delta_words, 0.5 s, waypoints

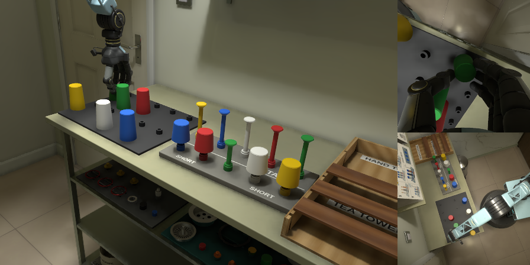R -322 472 1358, 2 100 5, 30 -5 95, 41, tips 0 -31 175, 30 28 177, 0 34 178, -30 27 177. Camera 540, 3 44 90, 100 -6 0

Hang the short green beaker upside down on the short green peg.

R right 5 up 52 near 6 close 15t500507499i500496499m500489497r500499500
